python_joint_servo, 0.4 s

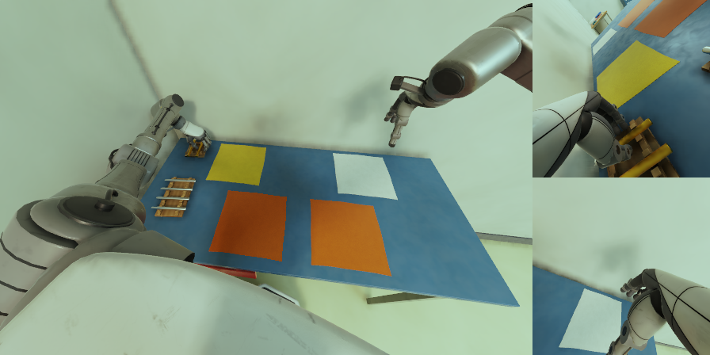R joints 78 52 -53 97 -120 86 -123, 670 -126 464, 0 0 -100, 100 0 0, 104, tips 9 -10 133, 25 112 135, 7 113 135, -11 113 131. L joints 31 51 0 52 77 -86 -90, 611 621 159, 9 12 -99, -38 92 8, 25, tips 15 -30 134, 25 -71 135, 7 -71 135, -11 -71 131. Torso joints 848. Base. Head 24 52. Camera 125 33 791, 56 25 -79, 41 -91 0
right.servo_j([1.357, 0.912, -0.931, 1.694, -2.087, 1.497, -2.143])
right.gripper.move(0.104)
right.move_thumb(0.009, -0.010, 0.133)
right.move_index(0.025, 0.112, 0.135)
right.move_middle(0.007, 0.113, 0.135)
right.move_ring(-0.011, 0.113, 0.131)
left.servo_j([0.543, 0.885, 0.000, 0.911, 1.337, -1.497, -1.575])
left.gripper.move(0.025)
left.move_thumb(0.015, -0.030, 0.134)
left.move_index(0.025, -0.071, 0.135)
left.move_middle(0.007, -0.071, 0.135)
left.move_ring(-0.011, -0.071, 0.131)
torso.move(0.848)
base.move(0.000, 0.000, 0.000)
head.move(0.420, 0.908)

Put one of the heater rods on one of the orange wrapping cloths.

left.servo_j([0.548, 0.885, 0.002, 0.894, 1.344, -1.498, -1.587])
left.gripper.move(0.020)
left.move_thumb(0.016, -0.034, 0.134)
left.move_index(0.025, -0.068, 0.135)
left.move_middle(0.007, -0.067, 0.135)
left.move_ring(-0.011, -0.068, 0.131)
